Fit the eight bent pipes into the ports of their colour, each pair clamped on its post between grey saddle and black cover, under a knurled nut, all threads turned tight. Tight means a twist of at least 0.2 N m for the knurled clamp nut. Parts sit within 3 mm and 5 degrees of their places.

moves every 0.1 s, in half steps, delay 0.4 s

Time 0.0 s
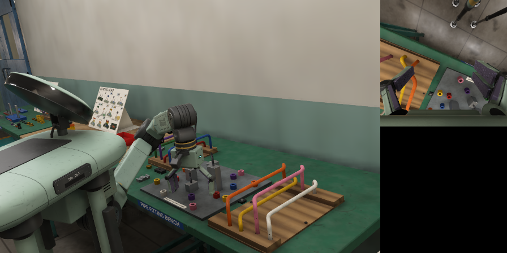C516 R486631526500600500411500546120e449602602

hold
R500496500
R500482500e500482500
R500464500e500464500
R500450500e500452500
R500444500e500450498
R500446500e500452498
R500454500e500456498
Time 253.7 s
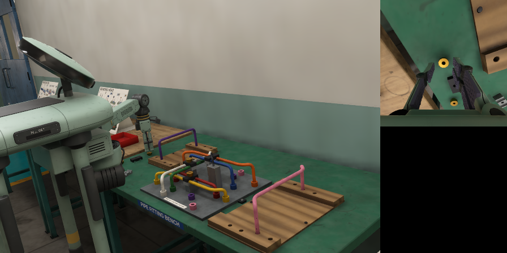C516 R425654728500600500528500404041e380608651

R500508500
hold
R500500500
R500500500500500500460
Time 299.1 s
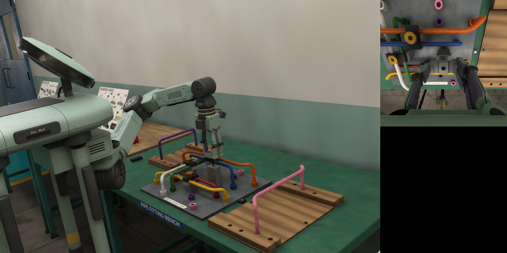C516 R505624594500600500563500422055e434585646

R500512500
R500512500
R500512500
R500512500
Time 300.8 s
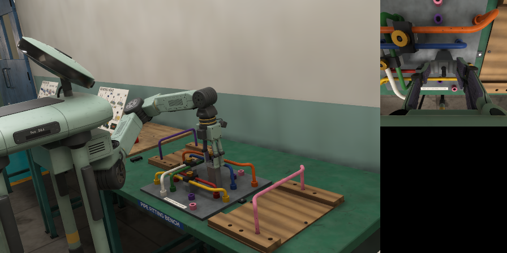C516 R505633594500600500563500422055e434589647

hold
R500500500500500500510
hold
hold
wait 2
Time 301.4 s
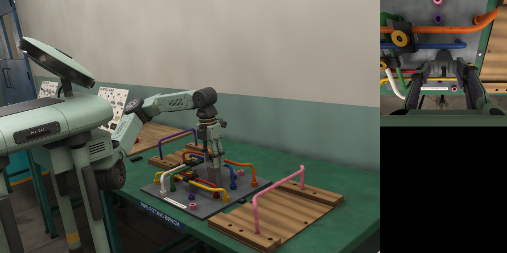C516 R505633594500600500563500422055e434589647

hold
R500488500
R500470500
R500442500
R500420502500500500461
R496404506
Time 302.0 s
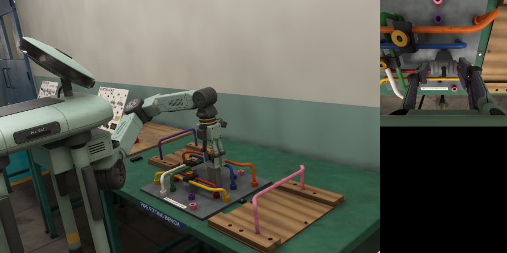C516 R505633594500600500563500422065e434589647

R493396515
R488412527
R483438541
R475474564e467510515
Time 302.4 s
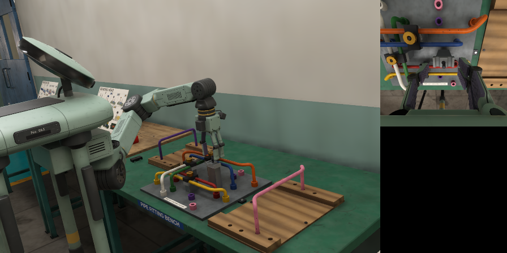C516 R505623594500600500563500422065e433584645

R466500583e454528528
R459512599
R458514603
R456516606e421512514
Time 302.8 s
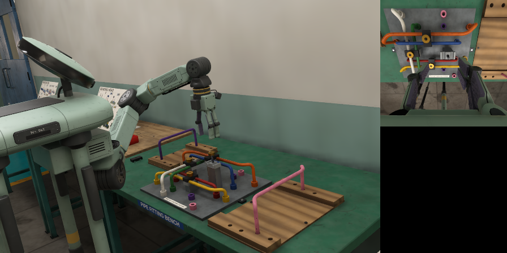C516 R502605599500600500562500422062e430577643

R456516606e422506508
R454516610e422500500
R456514606e432500497
R456514606
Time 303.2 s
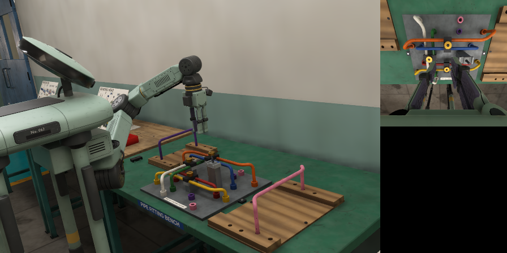C516 R494606618500600499563499422029e418584648

R454514608e448504496
R456518608e453498491
R454516610
R456514606
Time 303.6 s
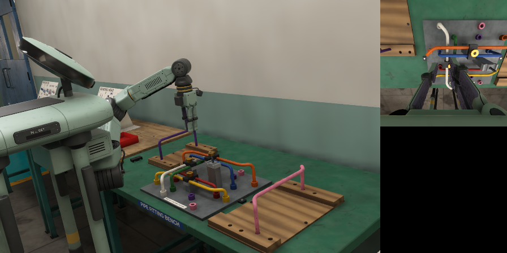C516 R485609640500600499563499422026e403585649

R456518608
R458522605e484504499
R458524603e488492495
R457528599
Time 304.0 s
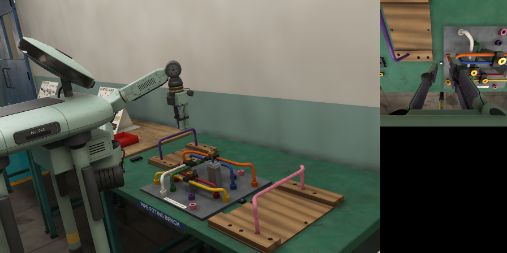C516 R474612665500600499562499422026e392587648

R463534591
R473538572
R482538552
R492534527
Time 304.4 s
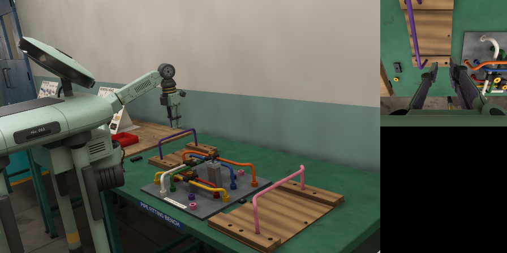C516 R465616684500600499563499422026e390588648

R497524512
R500512502
hold
hold
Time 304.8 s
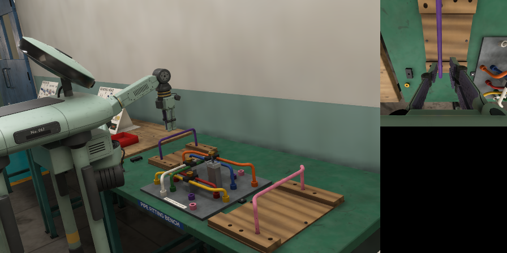C516 R458624700500600499563499422026e389593650

hold
R500508500
R500516500
R500528502500498500500
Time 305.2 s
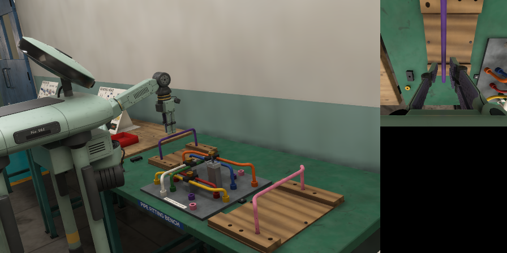C516 R458627701500600500563500422026e389593650

R500532502
R500526500
R500516500
R500508500
hold
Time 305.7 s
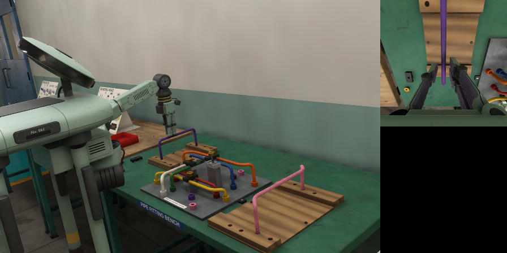C516 R458630701500600500563500422026e388595650

hold
R500500500500500500474
hold
hold
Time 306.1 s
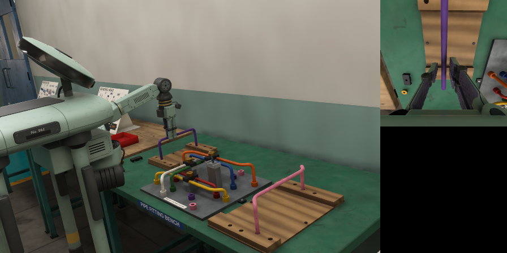C516 R458634701500600500563500422026e387597651

hold
hold
hold
hold
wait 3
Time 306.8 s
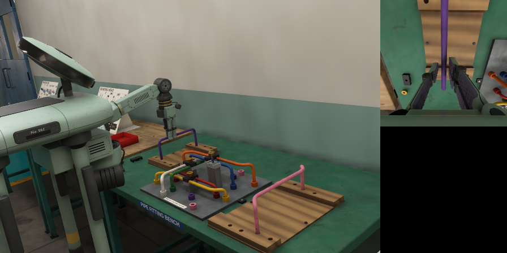C516 R458634701500600500563500423020e387597651

hold
hold
R500488500
R500474500
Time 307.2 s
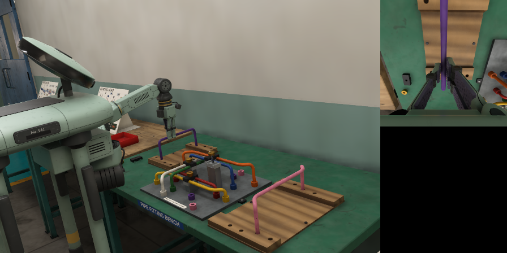C516 R458634701500600500563500422011e387597651

R500454498
R502442496
R506436479
R515440457
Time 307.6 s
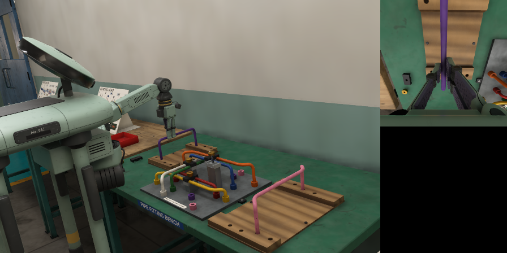C516 R458633701500600500563500423011e387597651

R523450428
R529458410
R532470397
R532480395
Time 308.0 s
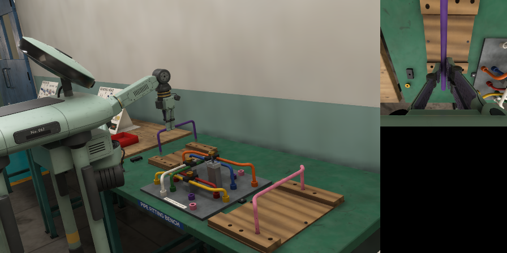C516 R459620697500600500563500423011e389590649

R532488393
R532490393
R534492393
R534492391
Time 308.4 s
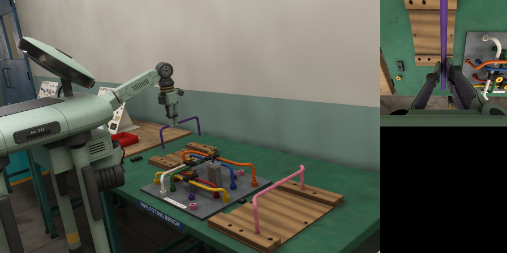C516 R466613677500600501563501422011e388585646

R536494389
R536494391
R534494389e532480496
R534494391e545500509
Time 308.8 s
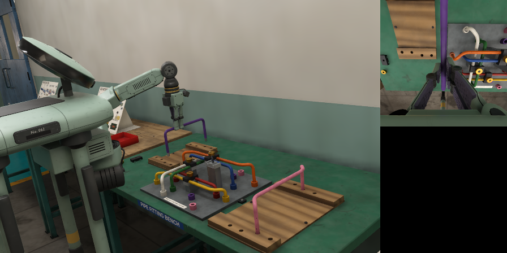C516 R472612658500600501563501423011e388582644

R534494393e553500508
R534496393e561502507
R534498391e569498505
R534502391e577506506
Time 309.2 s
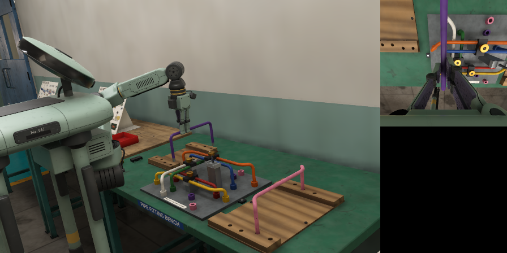C516 R480611633500600501563501423011e395577643

R534512393e583508504
R532520397e578502496
R528532414e574514500
R519544436e559526506
